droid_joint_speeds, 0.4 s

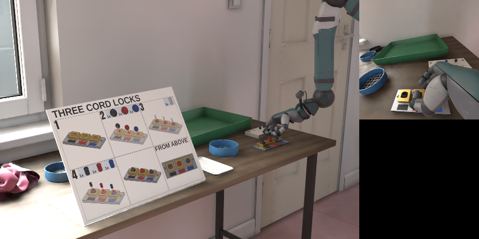R joints 1 50 133 -55 71, 544 32 35, 50 56 -66, 63 -76 -17, 8, tips 18 30 107, 18 63 108, 6 43 74. Torso joints 605. Base. Camera 551 1752 563, 18 -95 -27, -98 -18 0

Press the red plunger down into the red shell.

[0.00, -0.14, -0.01, 0.24, -0.63, 0.91, 0.000, 0.000, 0.000, 0.000, 0.000, 0.000, 0.000, 0.000, 0.000, 0.000, 0.000, 0.000, 0.000]
